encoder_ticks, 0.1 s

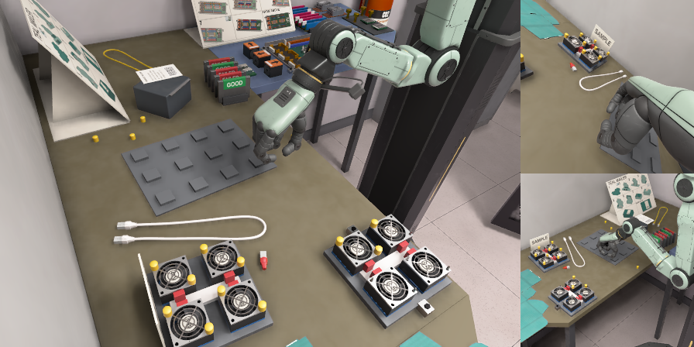R joints 10 -14 127 5 -77 -6, 468 -34 76, 0 1 -100, 100 -6 0, 8, tips 22 37 128, 24 75 130, 8 52 89, -14 48 80. Torso joints 745. Base. Camera 889 398 594, -48 -55 -69, -79 61 5
2165,1891,3494,2100,1176,1980,8,22,37,128,24,75,130,8,52,89,-14,48,80,745,0,0,2048

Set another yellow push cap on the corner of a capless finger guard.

2273,1881,3499,2184,1163,1839,8,22,37,128,24,75,131,8,52,89,-14,48,79,745,0,0,2048
